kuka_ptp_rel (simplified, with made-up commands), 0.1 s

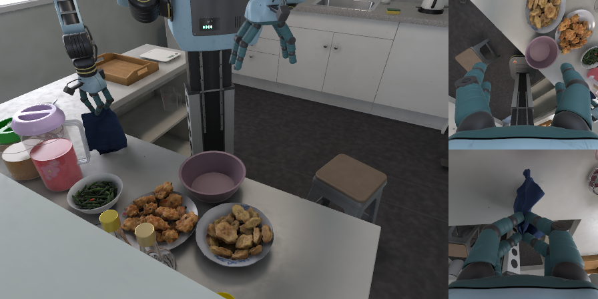R joints 42 135 -85 142 -91 53 -36, 150 -438 189, -12 1 -99, -71 -70 8, 0, tips 19 -5 131, 19 9 131, -19 5 127, -19 -9 127. L joints 115 7 -95 67 -66 98 -30, 495 -5 435, 0 0 -100, 0 -100 0, 112, tips 19 66 131, 19 -66 131, -19 -66 131, -19 66 131. Torso joints 802. Camera 1120 -270 678, -77 21 -60, 27 96 -1

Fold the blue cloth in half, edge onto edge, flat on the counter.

R: PTP_REL {A1 -1.05, A2 -4.91, A3 0.41, A4 -0.03, A5 -5.03, A6 1.78, A7 6.85}
R: GRIP(0.4)
